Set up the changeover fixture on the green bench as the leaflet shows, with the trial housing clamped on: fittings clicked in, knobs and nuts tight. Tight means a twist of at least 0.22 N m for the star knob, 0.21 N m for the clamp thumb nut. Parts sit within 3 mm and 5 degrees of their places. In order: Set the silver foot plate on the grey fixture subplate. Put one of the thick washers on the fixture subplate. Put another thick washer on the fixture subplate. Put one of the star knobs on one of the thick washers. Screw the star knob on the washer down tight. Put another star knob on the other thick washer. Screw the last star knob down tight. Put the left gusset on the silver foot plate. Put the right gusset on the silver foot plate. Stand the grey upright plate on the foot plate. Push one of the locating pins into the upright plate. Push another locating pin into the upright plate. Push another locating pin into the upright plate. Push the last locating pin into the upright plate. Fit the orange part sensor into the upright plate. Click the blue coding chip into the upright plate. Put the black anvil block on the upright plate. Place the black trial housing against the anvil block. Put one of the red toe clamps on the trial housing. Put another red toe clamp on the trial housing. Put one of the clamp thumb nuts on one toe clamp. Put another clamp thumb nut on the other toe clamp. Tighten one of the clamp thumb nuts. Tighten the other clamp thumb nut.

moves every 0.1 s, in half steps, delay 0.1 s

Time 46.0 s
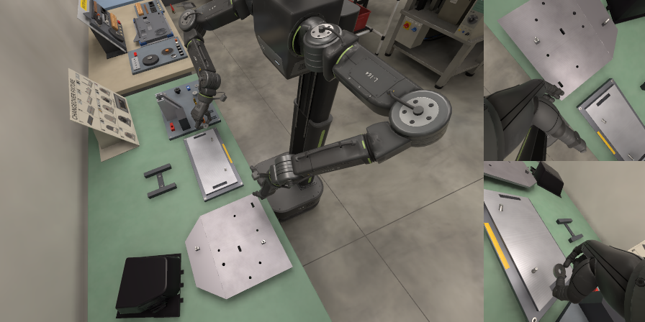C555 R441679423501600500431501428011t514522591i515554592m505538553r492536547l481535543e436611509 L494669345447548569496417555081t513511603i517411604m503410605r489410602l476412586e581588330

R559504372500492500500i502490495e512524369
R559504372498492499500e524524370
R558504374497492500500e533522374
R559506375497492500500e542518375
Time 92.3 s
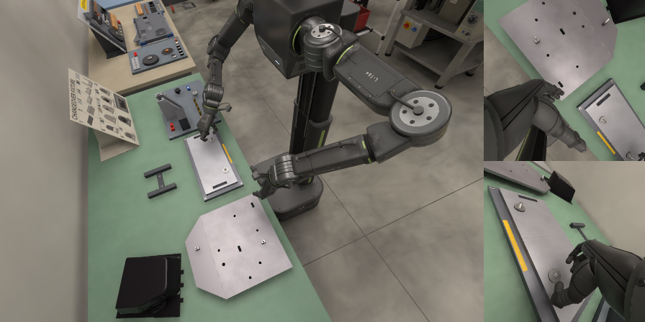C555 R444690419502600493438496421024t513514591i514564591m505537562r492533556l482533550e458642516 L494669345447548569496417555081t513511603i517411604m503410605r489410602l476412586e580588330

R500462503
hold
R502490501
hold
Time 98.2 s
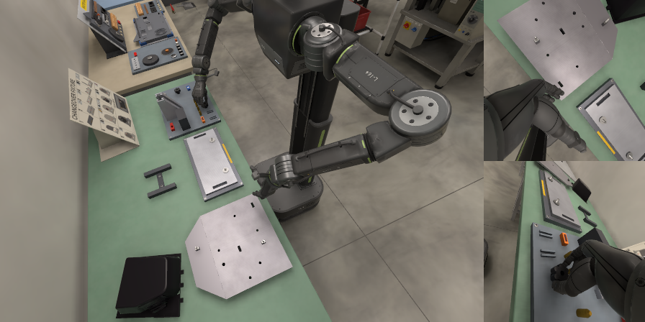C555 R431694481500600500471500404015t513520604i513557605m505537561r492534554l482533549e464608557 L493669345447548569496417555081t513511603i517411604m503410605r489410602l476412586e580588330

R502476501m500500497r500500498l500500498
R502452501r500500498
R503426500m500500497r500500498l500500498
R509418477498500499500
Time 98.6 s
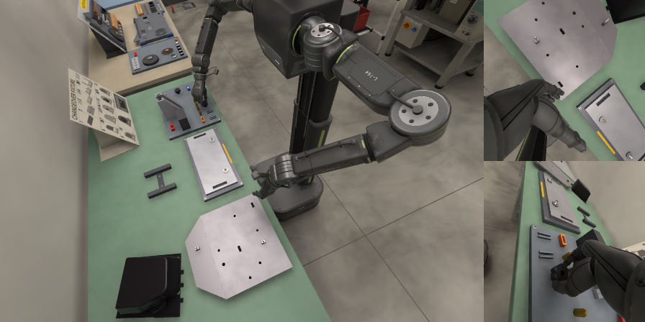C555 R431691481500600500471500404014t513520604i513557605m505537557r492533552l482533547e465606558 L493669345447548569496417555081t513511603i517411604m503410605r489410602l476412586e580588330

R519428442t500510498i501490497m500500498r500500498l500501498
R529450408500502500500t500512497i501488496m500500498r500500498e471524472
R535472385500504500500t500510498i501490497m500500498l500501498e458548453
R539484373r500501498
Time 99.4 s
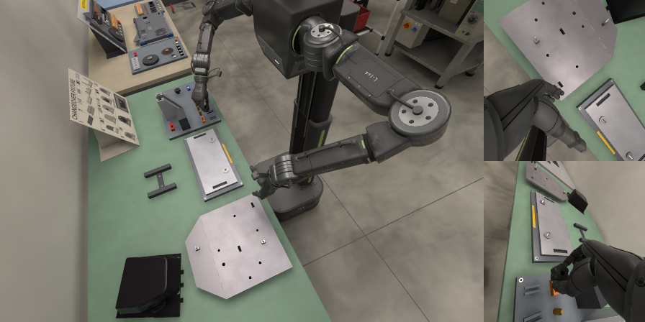C555 R440677452501600500469500405015t513520604i513557605m505538553r492534548l482535543e456615546 L493669345447549569496417555081t513511603i517411604m503410605r489410602l476412586e580588330

R542494368499504502500t501512497i501488497r500501500
R542494368499504502500t501514496i502485495r500502500
R541492370499504502500t501516496i502483495e479556367
R543492371499504502500t501518495i503482494e486546365
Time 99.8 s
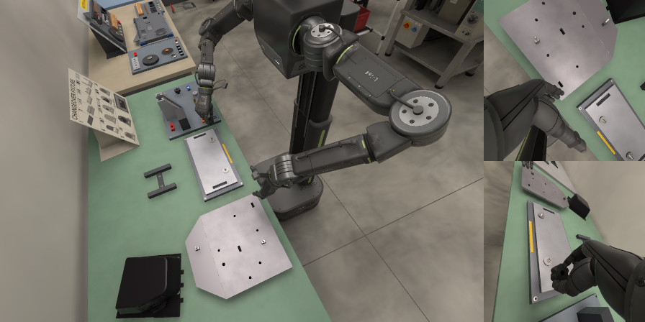C555 R446677430500600500467500406014t513521604i513557605m505538553r492535547l482536543e451629527 L494669345447549569496417555081t513511603i517411604m503410605r489410602l476412586e580588330

R543492371499504502500t502520494i504480493e492538362
R543494371500504500500e502532362
R543494371498504499500e511524360
R543494371497504500500i501481493e520516362
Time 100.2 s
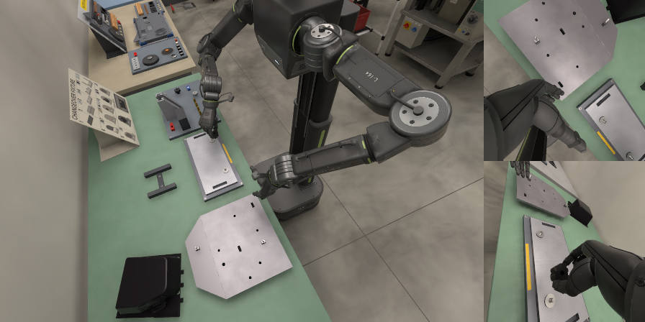C555 R453676408500600500464501407014t513521604i515556605m505538553r492537547l482536543e449636504 L494669345447548569496417555081t513511603i517411604m503410605r489410602l476412586e580588330

R543494371499504502500e526508364
R540504381499504502500e532504376
R533520401
R524536431
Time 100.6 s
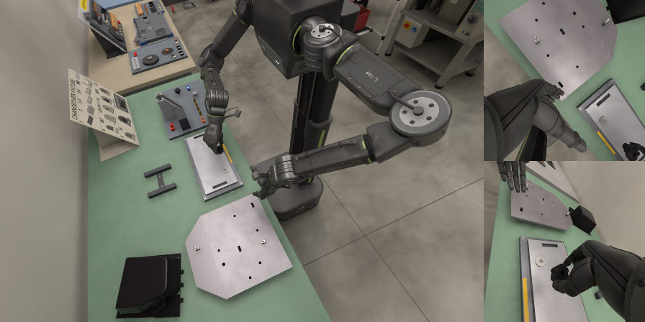C555 R460676386500600501462501407014t513521604i513556605m505538553r492537547l482536543e453638481 L494669345447548569496417555081t513511603i517411604m503410605r489410602l476412586e580588330

R515546462
R506542485
hold
R500512503
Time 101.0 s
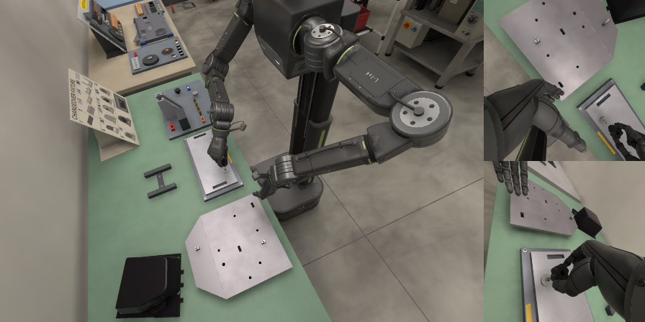C555 R463682376500600500461501408014t513521604i513556605m505538553r492537547l482536543e458639472 L494669345447548569496417555081t513511603i517411604m503410605r489410602l476412586e580588330

Rt501514496i502487496
Rt501508498i501492498
hold
hold
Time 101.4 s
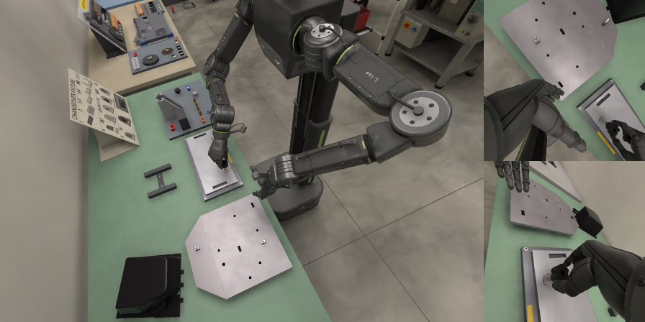C555 R463684376500600500462500408014t513520604i512556605m505538553r492537547l482536543e458640473 L494669345447548569496417555081t513511603i517411604m503410605r489410602l476412586e580588330

hold
hold
hold
R499498504
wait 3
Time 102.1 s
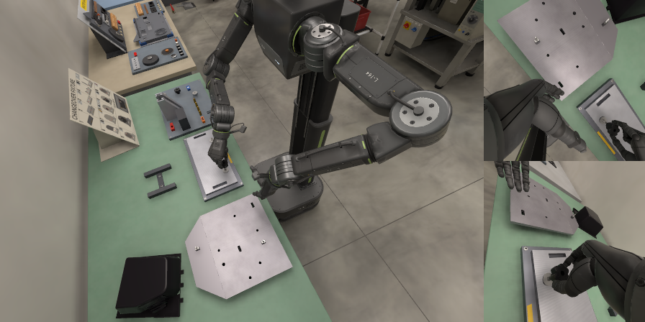C555 R463684376500600500462500408015t513520604i512557605m505538553r492537547l482536543e458640473 L494669345447548569496417555081t513511603i517411604m503410605r489410602l476412586e580588330

R500504503
R500508503500500503500
R500510503
R500510503500500503500
R500512503
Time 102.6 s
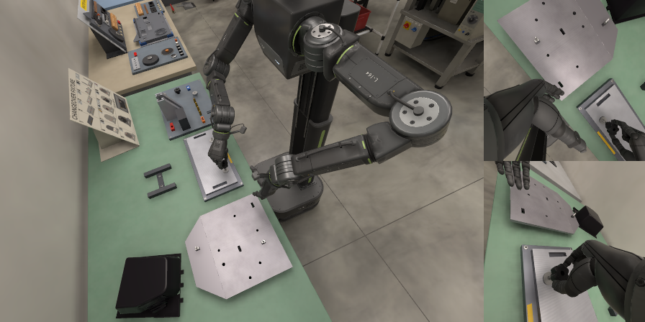C555 R463685376499600500462500408015t513520604i512557605m505538553r492537547l482536543e459640473 L494669345447548569496417555081t513511603i517411604m503410605r489410602l476412586e580588330

R500512503
R500512503
R502512501t500509498
R502516501t500510498i502490498
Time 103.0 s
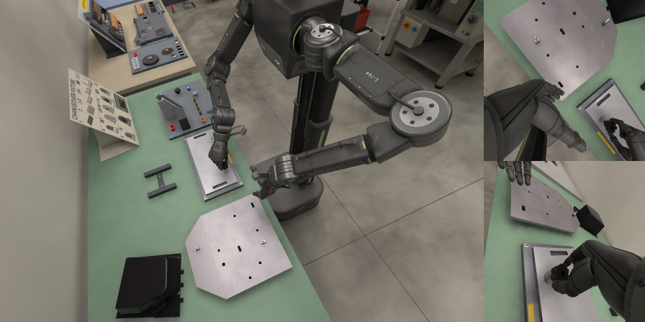C555 R462687376499600500462500408015t513520604i512556605m505538553r492537547l482536543e459641473 L494669345447548569496417555081t513511603i517411604m503410605r489410602l476412586e580588330

R502518501t500513497i502489497
R502516501t501515496i502487496
Rt501512498i502488497
Rt500510498i501491498
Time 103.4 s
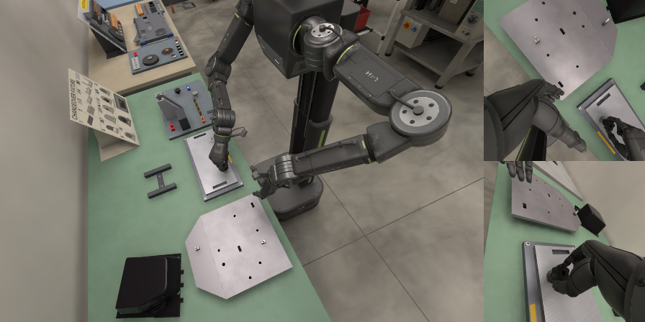C555 R462689376499600500462500408014t513520604i513556605m505538553r492537547l482536543e460641472 L494669345447548569496417555081t513511603i517411604m503410605r489410602l476412586e580588330

Rt500513497i501489497
R499500504t501514497i502486496
Rt501516496i502484495
Rt501518495i503482494
Rt501520494i503480493
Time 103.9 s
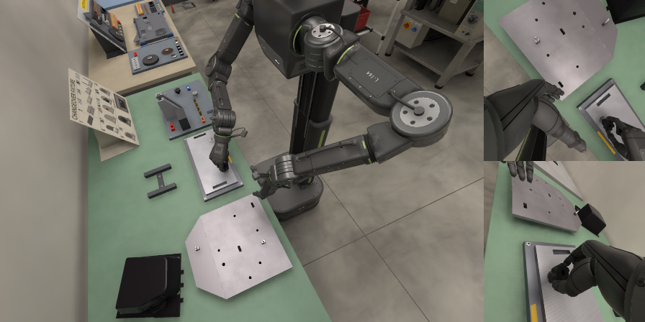C555 R463689376499600500462500408014t513521604i513556605m505538553r492537547l482536543e460641473 L494669345447548569496417555081t513511603i517411604m503410605r489410602l476412586e580588330

hold
hold
R500498503t501515496i501485495
Rt500505499i500495499
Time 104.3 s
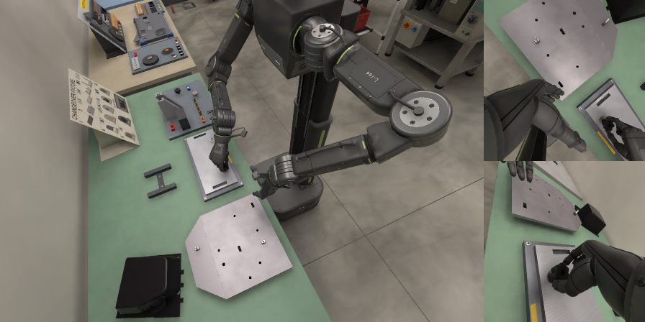C555 R463689376499600501462500408015t513520604i514557605m505538553r492537547l482536543e460641473 L494669345447548569496417555081t513511603i517411604m503410605r489410602l476412586e580588330

R500496503t500499500i500501500
Rt500499500i500501500
Rt500498500i500502500
Rt500498500i500502500
Rt500494500i500506500m500500501r500499501l500499501
Rt499489500i499512500m500499505r500500503l501498502
Rt500485500i499516500m500498506r500499504l501497503
Rt500483500i499517500m500499506r500497504l501499504
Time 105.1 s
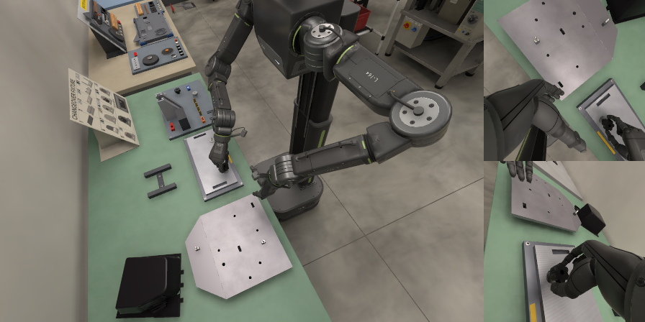C555 R462689376499600500462500408025t513514604i514565606m505537554r492536548l482534544e460641473 L494669345447548569496417555081t513511603i517411604m503410605r489410602l476412586e580588330

R503498507503500500500t500484500i499515499m500500505r500498504
R503498510504500498500r500499504l500500503
R505496513504500498500
R505496513505500496500m500500501
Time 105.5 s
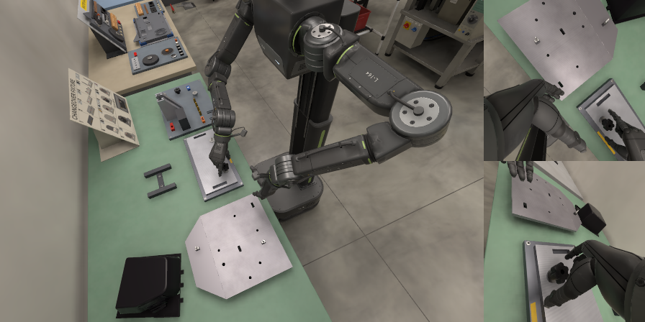C555 R463689377499600502462501408054t513494604i513584605m505536561r492534553l482533548e460641473 L494669345447548569496417555081t513511603i517411604m503410605r489410602l476412586e580588330

R505496513507500497500r500500501l500500502
R505496513507500497500
R505494513507500497500
R505494513505500496500
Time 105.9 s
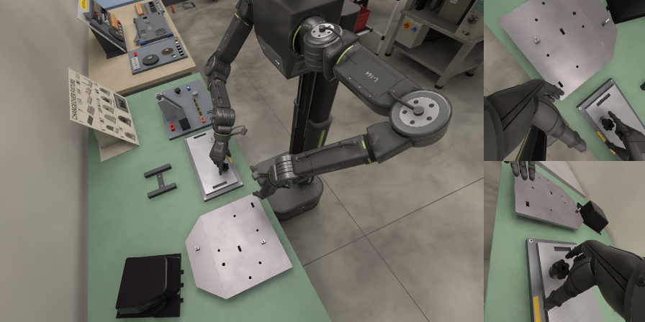C555 R463688379501600505462505408056t513493604i513585605m505536562r492534555l482533550e459641473 L494669345447548569496417555081t513511603i517411604m503410605r489410602l476412586e580588330

R505494513505500496500
R505496513505500496500
R505496513507500497500
R505496513507500497500
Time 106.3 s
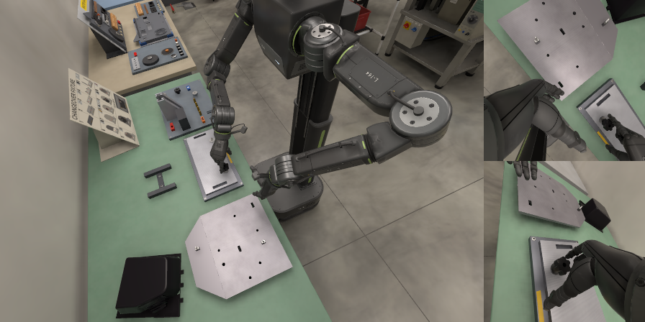C555 R464688381503600508462509408056t513493604i513585605m505536562r492534555l482533550e459641474 L494669345447548569496417555081t513511603i517411604m503410605r489410602l476412586e580588330

R505496513507500497500
R504496515505500496500
R496496519
R488498528
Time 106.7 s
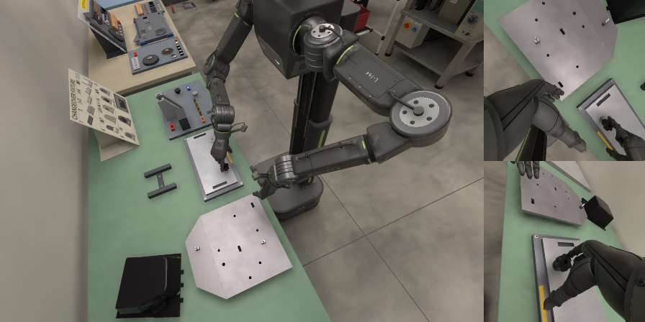C555 R465687382505599512462512408057t513493604i513587604m505536562r492534555l482533550e458640474 L494669345447548569496417555081t513511603i517411604m503410605r489410602l476412586e580588330

R487498535i499495501
R493498541i499493502
R507498539e490502527
R519500536i500492503
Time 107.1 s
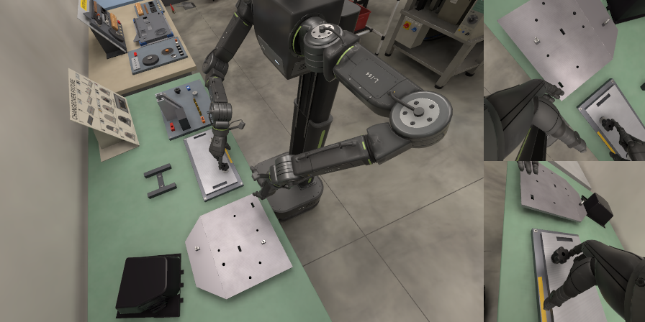C555 R463687387505599512462513408058t513493604i512590603m505536562r492534555l482533550e457640478 L493669345447548569496416555081t513511603i517411604m503410605r489410602l476412586e580588330

R533500523i500492503
R538500512i501492502
R538500495
R534500483i503499500
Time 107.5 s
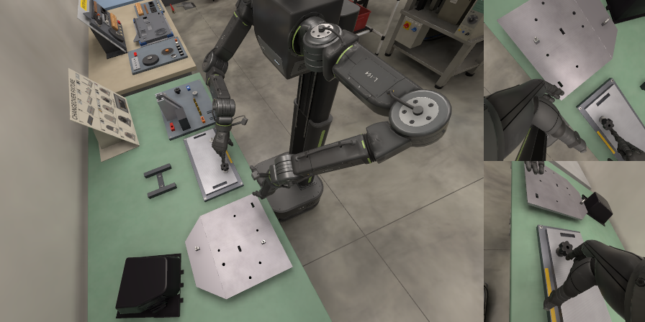C555 R466687391505599512461513409054t513493604i511582606m505536562r492534555l482533550e456642481 L493669345447548569496417555081t513511603i517411604m503410605r489410602l476412586e580588330

R521500473i501504500
R508498469i500505499
R493498468500500500500i500508498
R482498470i500510498
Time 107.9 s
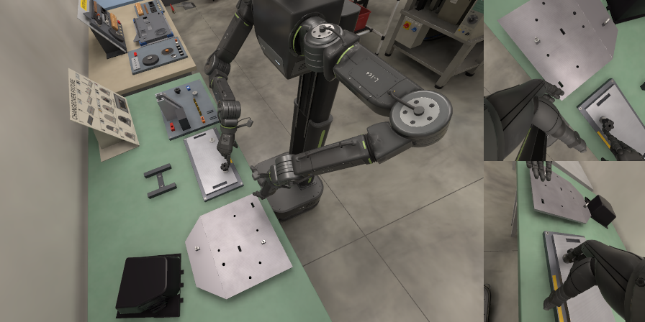C555 R471687388505599513462514409052t513493604i513578607m505536562r492534555l482533550e459642477 L494669345447548569496417555081t513511603i517411604m503410605r489410602l476412586e580588330

R468498480i499513497
R461498489i498515496
R457500506i498520494
R453500518i494525492
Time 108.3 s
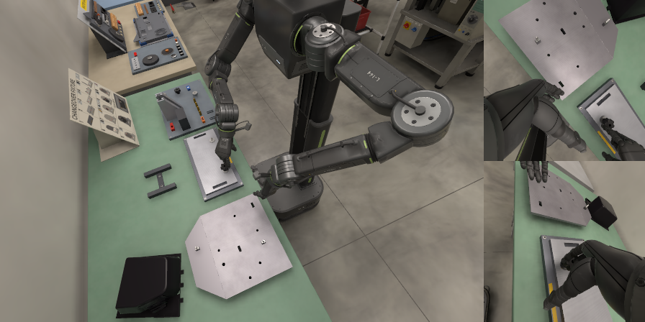C555 R469687384506599513463514408048t513493604i517570608m505536562r492534555l482533550e459641474 L494668345447548569496417555081t513511603i517411604m503410605r489410602l476412586e580588330

R458500529i491527490
R463500535i487527489
R472500536i482525488
R484500533i477522488e493500524
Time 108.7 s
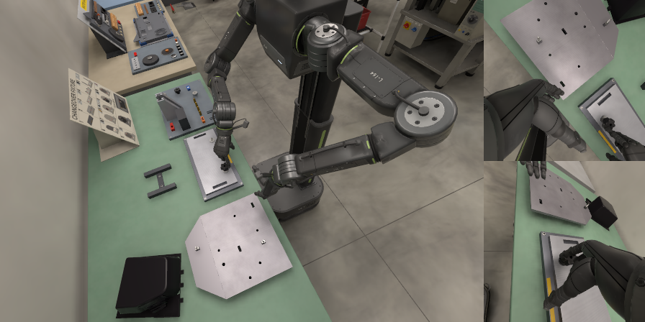C555 R468687387506599513465514407053t513493604i527580607m505536562r492534555l482533550e457641478 L495668345446548569496417555081t513511603i517411604m503410605r489410602l476412586e580588330

R498500523i472517489
R509500511i468514489
R516500494i469511489
R518500481i472510489
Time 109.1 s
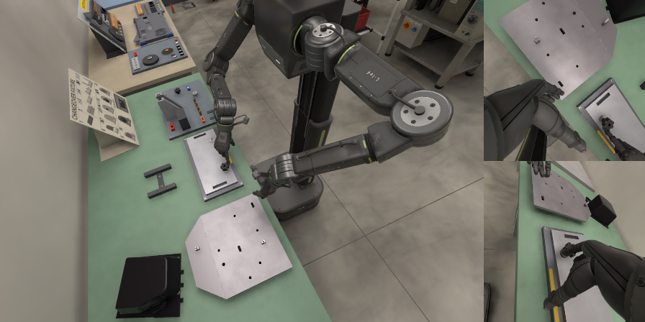C555 R468687392505599513465514407057t513493604i522588605m505536562r492534555l482533550e456641481 L494668346447548569496417555081t513511603i517411604m503410605r489410602l476412586e580588330

R509500470i480510489
R508500461i486512490
R498500457i487515489
R485500460i488519488
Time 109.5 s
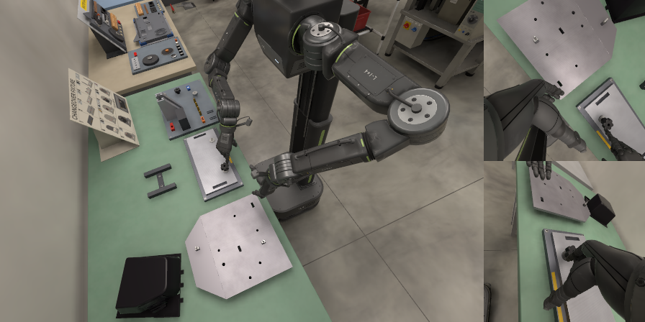C555 R470687389506599513462514409053t513493604i509580606m505536562r492534555l482533550e459642478 L493668346447549569496417555081t513511603i517411604m503410605r489410602l476412586e580588330

R468500470i488523487
R453500484i489527486
R444500502i489529485
R440500519i489531484
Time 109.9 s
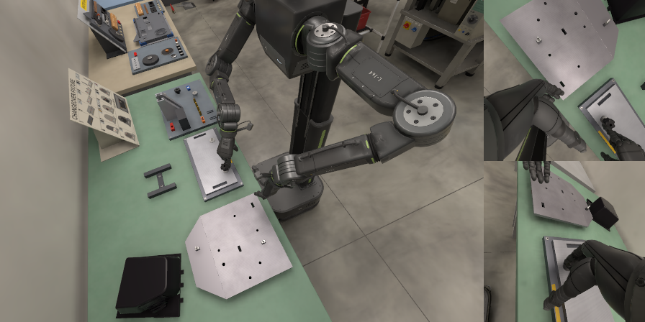C555 R471687383506599513464514408050t513493604i510574607m505536562r492534555l482533550e459641473 L495668345446548569496416555081t513511603i517411604m503410605r489410602l476412586e580588330

R458502534i490514488
R485500538i500495502
R502498528i504485508
R508496516i505485508
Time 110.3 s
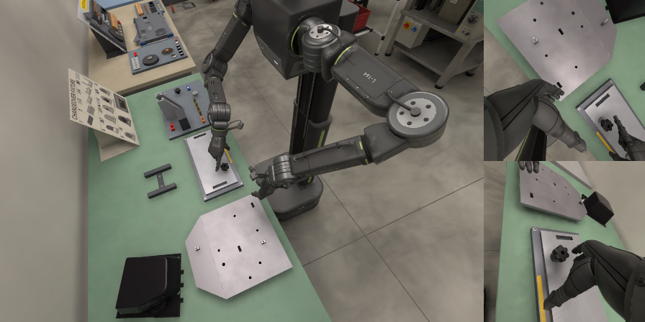C555 R462688387506599513462514408064t513493604i508602597m505536562r492534555l482533550e456640478 L492669345447549569495417555081t513511603i517411604m503410605r489410602l476412586e580588330

Ri504492504
Ri503497501
Ri503499501
hold
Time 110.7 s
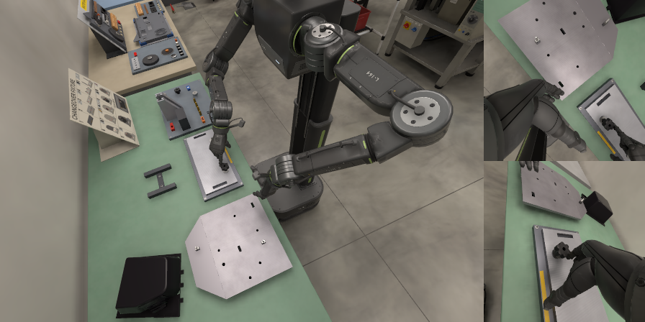C555 R463688389505599513462514409055t513493604i511585605m505536562r492534555l482533550e456641480 L494669345447548569496416555081t513511603i517411604m503410605r489410602l476412586e580588330

R507498507
R517498514
R526498519i502501500
R534500514
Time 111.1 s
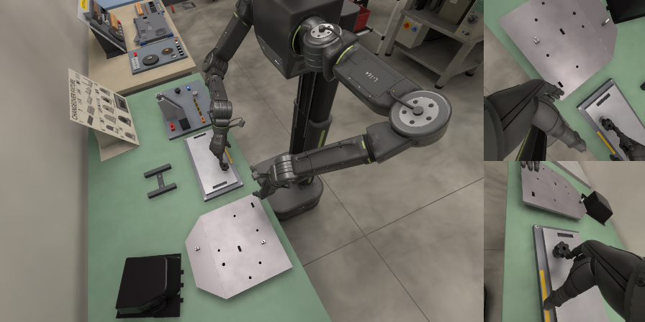C555 R463688390505599513461514409056t513493604i512585605m505536562r492534555l482533550e456641480 L493669345447548569496417555081t513511603i517411604m503410605r489410602l476412586e580588330

R538500505
R539500491
R531500478e509498470
R520500468
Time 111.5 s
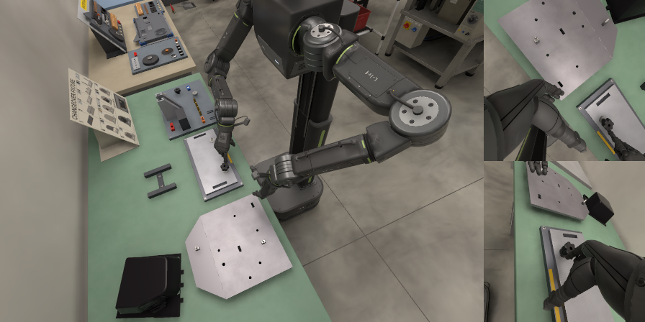C555 R468688391505599512461514409055t513493604i511583606m505536562r492534555l482533550e458643481 L493669345447548569496417555081t513511603i517411604m503410605r489410602l476412586e580588330

R504498463i503505499
R489498467i502506498
R476498475i501508498
R465498487i500511497
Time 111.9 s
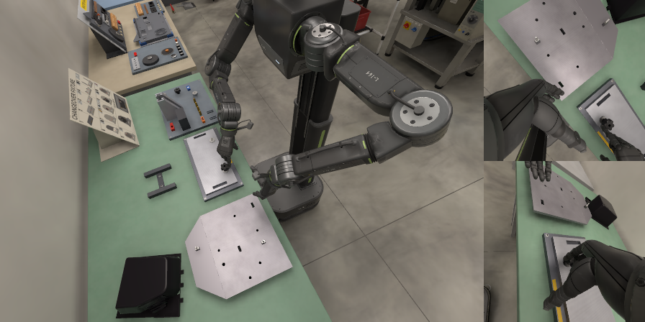C555 R471688385505599513462514409052t513493604i516579607m505536562r492534555l482533550e459642475 L494669345447548569496417555081t513511603i517411604m503410605r489410602l476412586e580588330

R460500501i499511496
R460500515i497508497
R468500528i495503498
R481500538i494500499
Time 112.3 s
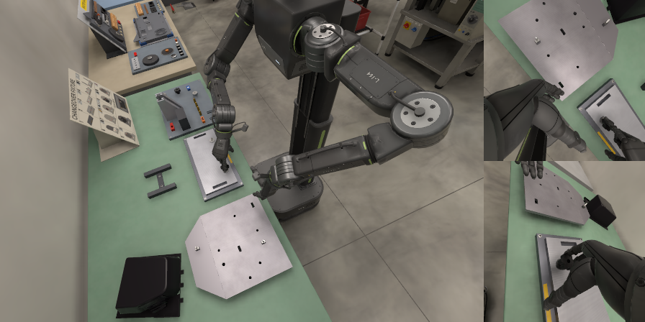C555 R466688383505599513463514408058t513493604i519591604m505536562r492534555l482533550e458640474 L494669345447548569496416555081t513511603i517411604m503410605r489410602l476412586e580588330

R497500542i494497501
R513500541i495494502
R526500533i497493502
R535500520i499492503
